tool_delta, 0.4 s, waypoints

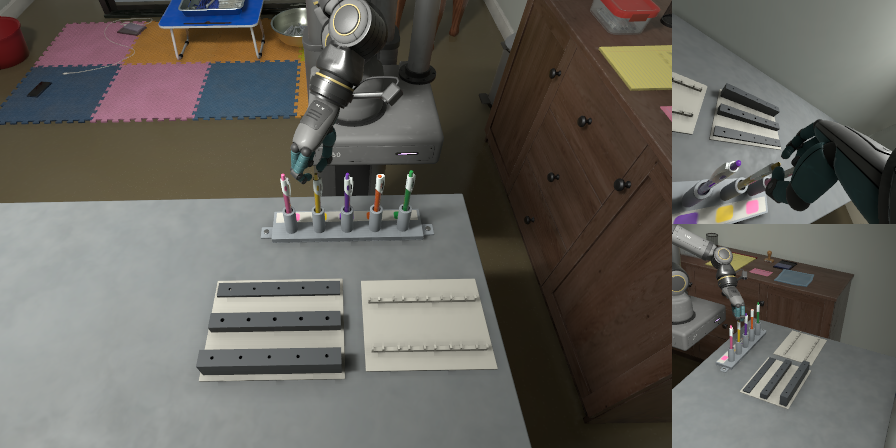R -44 456 454, -6 100 -8, -63 -10 -77, 6, tips 15 26 90, 15 53 92, 5 36 62. Base. Camera 602, -1 79 62, 100 2 0

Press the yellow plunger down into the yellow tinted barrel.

R501499503500500500499t500501500i500500500m500500500 B500500500
